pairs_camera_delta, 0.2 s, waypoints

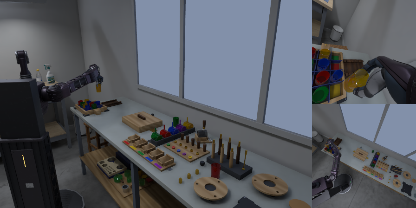R -540 -177 2121, 3 95 31, 15 -31 94, 40, tips 13 10 105, 20 63 106, 5 62 106, -9 36 47, -18 35 43. Base. Camera 732, -2 -95 -31

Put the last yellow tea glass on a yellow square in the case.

position x=+1 y=+29 z=+11 rotation rx=-0.1 ry=+0.0 rz=+0.0 grip=-15 thumb thumb_x=+1 thumb_y=+16 thumb_z=-2 index index_x=-1 index_y=-8 index_z=-1 middle middle_x=+0 middle_y=-8 middle_z=-2 ring ring_x=+0 ring_y=+0 ring_z=+0 little little_x=+0 little_y=+0 little_z=+0 | base forward=+0 left=+0 turn_left=+0.0
